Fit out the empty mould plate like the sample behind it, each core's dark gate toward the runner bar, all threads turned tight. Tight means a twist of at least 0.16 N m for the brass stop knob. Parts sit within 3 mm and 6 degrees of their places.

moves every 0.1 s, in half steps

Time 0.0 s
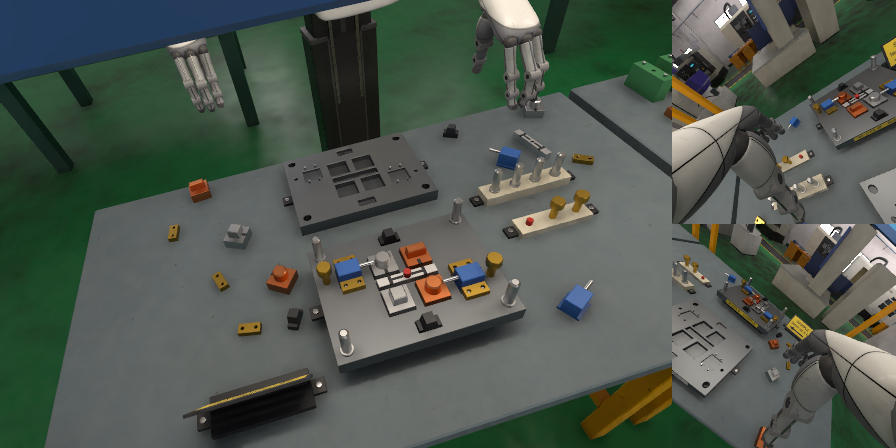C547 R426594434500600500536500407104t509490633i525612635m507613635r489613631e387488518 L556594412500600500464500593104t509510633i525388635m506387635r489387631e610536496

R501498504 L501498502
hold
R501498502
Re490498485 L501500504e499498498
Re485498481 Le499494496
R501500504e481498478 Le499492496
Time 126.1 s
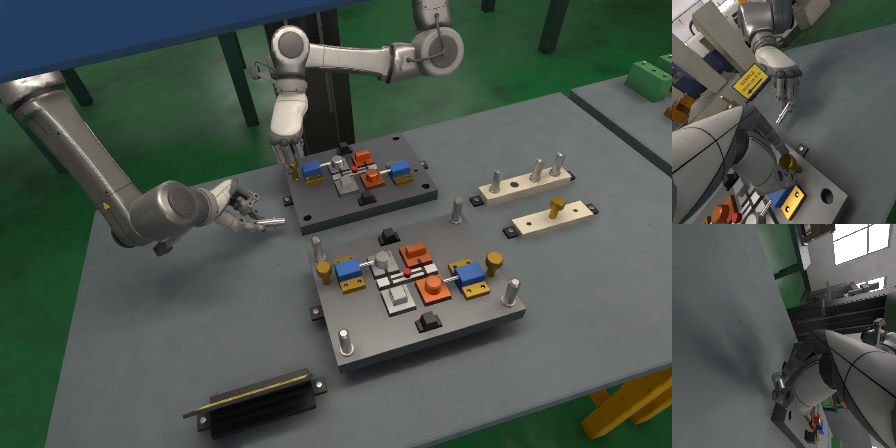C547 R443647393555583512479500598003t516536634i517561635m507549567r489547560e379543400 L458640428501600500515499599014t515471634i517431636m507451567r488453560e543611480

R529470508494498536500t503532486 L508466500t499509500i500489499m500501508r500501505
R529470508494498536500t503532486 L518458497500498500500t499508500i500490500m500501506r500501506
R529470506492498535500t503532486 L538464490500494500500t499504500m499500507r501501506e522492490
R529470506492498535500t503532486 L565480484498490499500t500501500m499500506e547490497
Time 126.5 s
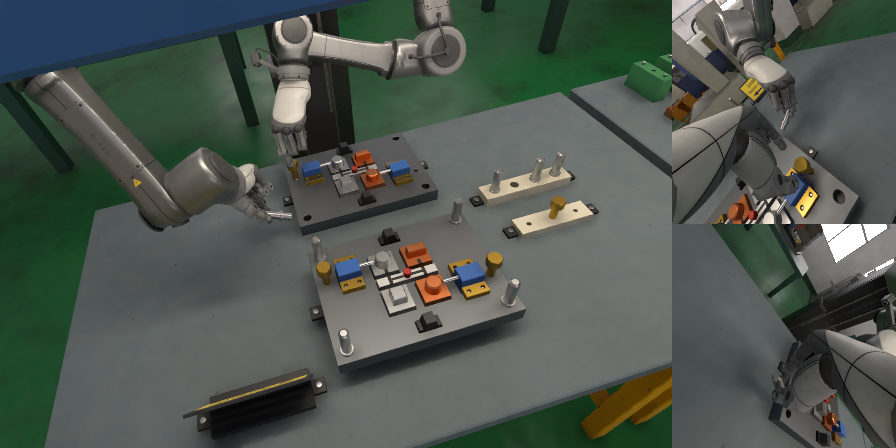C547 R448642394531595507477500597003t516536634i517561635m507549567r489547560e390532394 L462632427501600500513499599029t514480634i517419635m507452575r489455567e544610479

R531472509494498536500t503532486 L588494478500490500500r501502504e566490509
R531476509494498536500t503532486e576480482 L601500473500488500500m500501503e576488518
R531480509492498535500t503532486e574490488 L608502471500486500500e577486520
R529484508491498537500t503532486e573500492 L606502471500486500500e577482520
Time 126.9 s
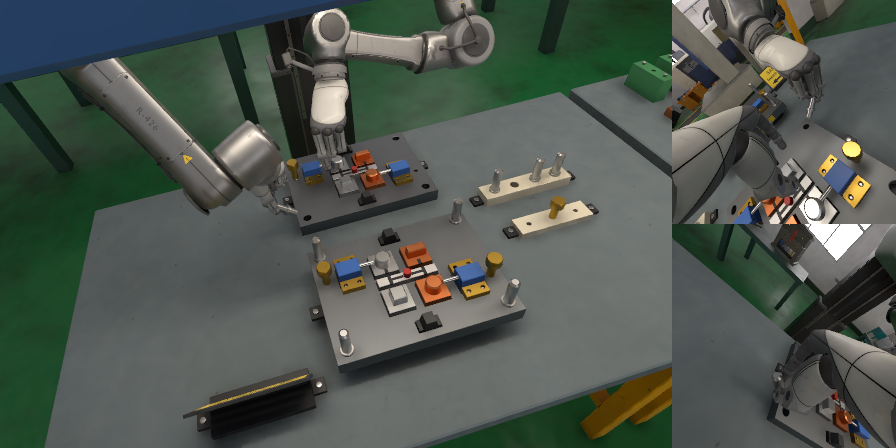C547 R453637395505600501476500597003t516536634i517561635m507549567r489547560e406526391 L483632421500600500504499600028t514480634i517418636m507453580r490457571e560608482

R529486508491498537500t503532486e576510495 L606502471498488499500
R531490509492500535500t503532486e586508498 L606500471498488499500
R531492509492500535500t503532486e587512502 L608502471501486498500
R529494508492498535500t503532486e581522507 L606502471501486498500
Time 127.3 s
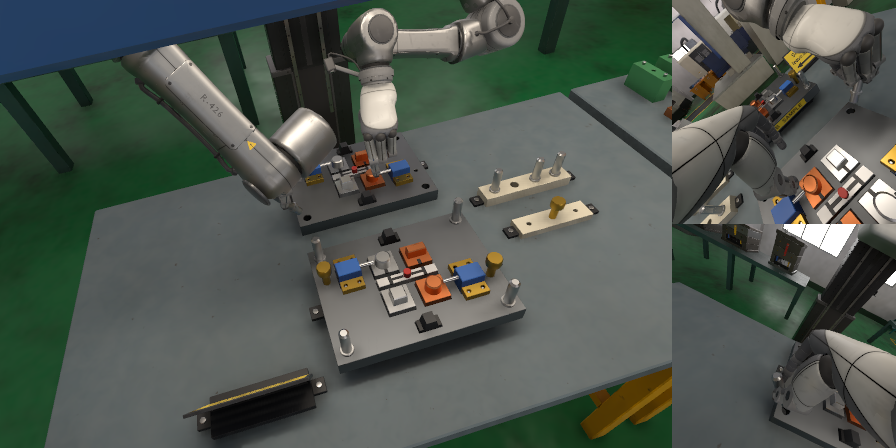C547 R458635396477597495476499597003t516536634i517561635m507549567r489547560e423527390 L507633414500600501494499600028t514480634i517418636m507453580r490457571e576603488

R529494508490498535500t503532486e580526511 L606500471498488499500
R528496510489498536500t503532486e577536516 L606500471498488499500
R526498510489498536500t503532486e575544520 L606502471498486499500
R527502508492498535500t503532486 L606502471500486500500
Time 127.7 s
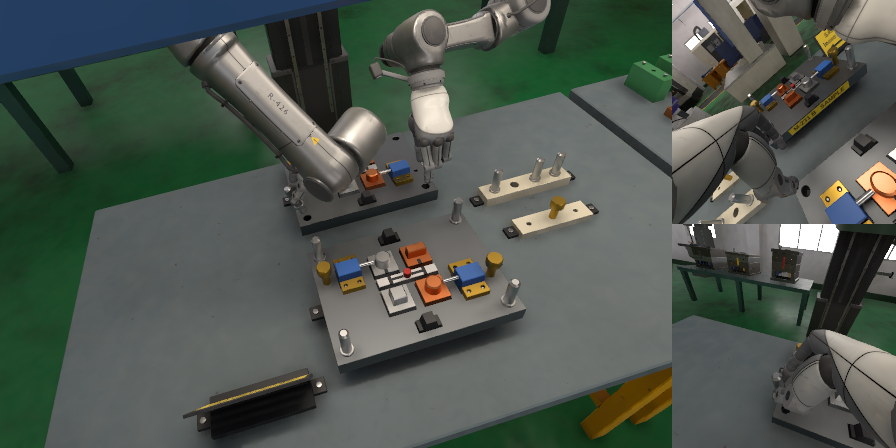C547 R463634397452587488474499597003t516536634i517561635m507549567r489547560e440534393 L530633407500600500484500599028t514480634i517418636m507453580r490457571e589596493

R525506507492498533500t503532486 L605500470500486500500
R521508508491498531500t503532486e561556532 L605500470499486498500
R517506507493498523500t503532486e542552529 L604502472499488498500
R508504507496500515500t503532486 L602502471498488499500
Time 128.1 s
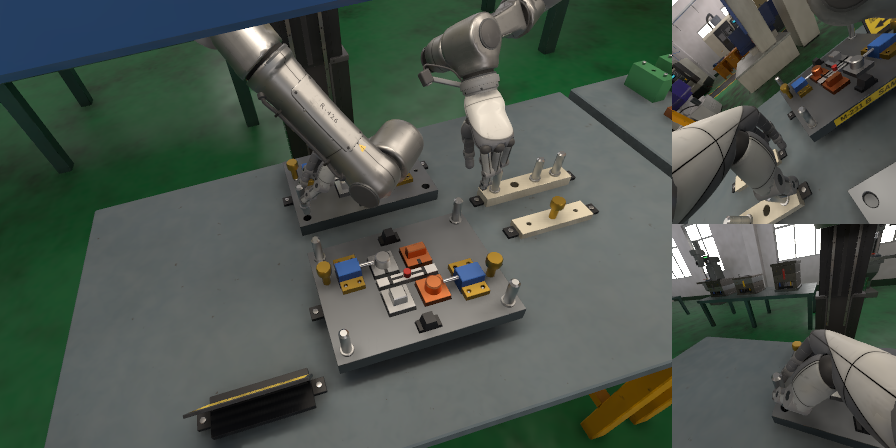C547 R468635398434573483474498596003t516536634i517561635m507549567r489547560e452544400 L554634400500600501475500597028t514480634i517418636m507453580r490457571e598589498

R503502505496500507500t503532486 L603502469498486499500
Rt503532486 L605508470499486498500e525474501
Rt503532486 L598510472499488498500
Rt503532486 L589512474500488500500
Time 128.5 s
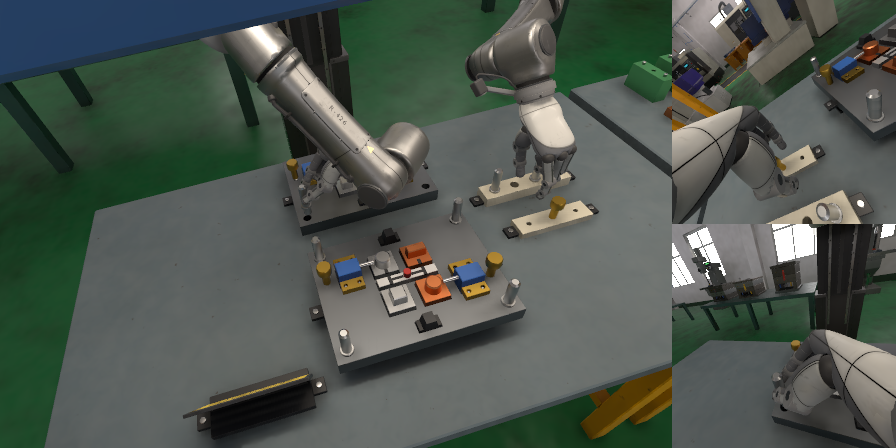C547 R469636398432571482474499596003t516536634i517561635m507549567r489547560e454545401 L575636394500600500466500594028t514480634i517418636m507453580r490457571e604583499

Rt503532486 L571508479500490500500
Rt503532486 L545504488499494498500
Rt503532486 L524502495
Rt503532486 L508498500498498499500
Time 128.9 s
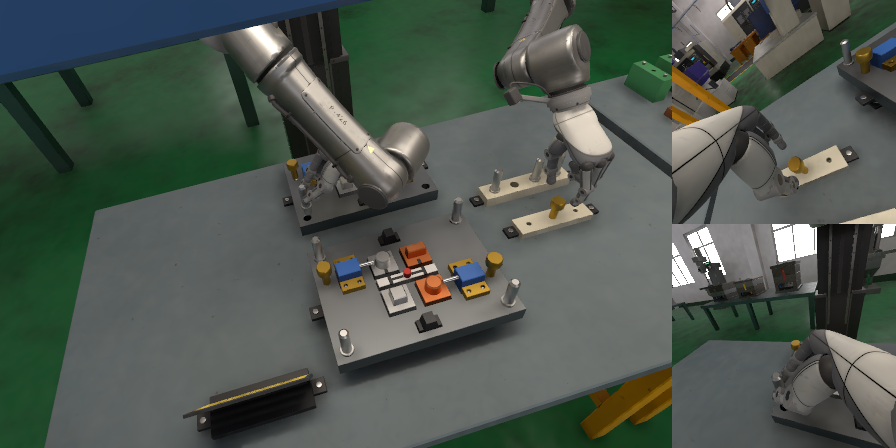C547 R469636398432571482474499596003t516536634i517561635m507549567r489547560e454545401 L589638390500600500461500592028t514480634i517418636m507453580r490457571e605581498

Rt503532486
R498498501t503532486
Rt503532486
Rt503532486
Rt503532486
R494498500t503532486 L496498501
